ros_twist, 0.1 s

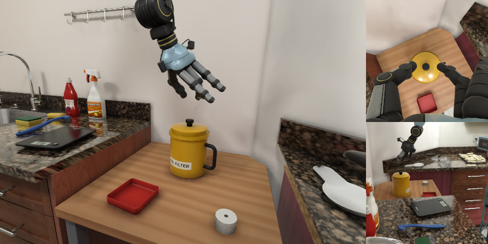R 549 -560 305, 33 -40 -85, -76 -65 2, 50, tips 0 -38 176, 30 123 159, 0 36 178, -30 123 159. Camera -112 -523 368, 97 -2 -25, -2 -100 3

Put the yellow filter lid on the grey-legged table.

twist: {linear: {x: -0.003, y: 0.003, z: -0.041}, angular: {x: 0.00, y: 0.00, z: 0.00}}
gripper: {position: 0.051}
thumb: {thumb_x: 0.000, thumb_y: 0.000, thumb_z: 0.000}
index: {index_x: 0.000, index_y: 0.000, index_z: 0.000}
middle: {middle_x: 0.000, middle_y: 0.000, middle_z: 0.000}
ring: {ring_x: 0.000, ring_y: 0.000, ring_z: 0.000}
